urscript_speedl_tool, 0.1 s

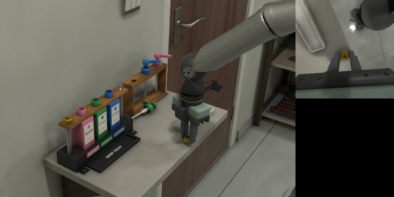R 133 718 1030, 0 100 0, 59 0 -81, 24. Camera 742, 1 50 87, 100 -2 0

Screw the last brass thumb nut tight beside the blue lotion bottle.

speedl(in_tool([-0.026, -0.028, -0.159, 0.01, 0.04, -0.26]), a=5)
rq_move(222)
